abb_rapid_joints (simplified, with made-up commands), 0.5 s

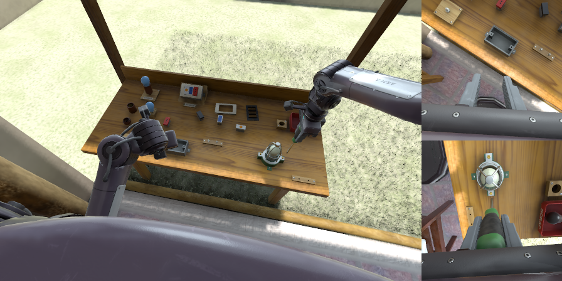R joints 88 23 -121 57 -61 15 -144, 602 -234 218, 1 0 -100, 100 4 1, 29. L joints -12 7 4 127 -52 -94 -102, 419 242 274, 37 20 -91, 48 -88 0, 34. Torso joints 924. Base. Head 11 57. Camera 124 13 841, 53 11 -84, 20 -98 0
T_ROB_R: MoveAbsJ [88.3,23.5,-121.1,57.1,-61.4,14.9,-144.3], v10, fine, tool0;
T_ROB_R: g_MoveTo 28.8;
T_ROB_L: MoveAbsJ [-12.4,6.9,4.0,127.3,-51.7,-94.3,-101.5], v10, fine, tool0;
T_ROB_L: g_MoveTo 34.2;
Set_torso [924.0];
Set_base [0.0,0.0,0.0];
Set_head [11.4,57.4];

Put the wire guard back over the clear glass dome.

T_ROB_R: MoveAbsJ [85.5,21.2,-121.6,53.5,-60.0,15.3,-144.1], v40, fine, tool0;
T_ROB_R: g_MoveTo 0.2;
Set_base [-0.1,0.0,0.0];
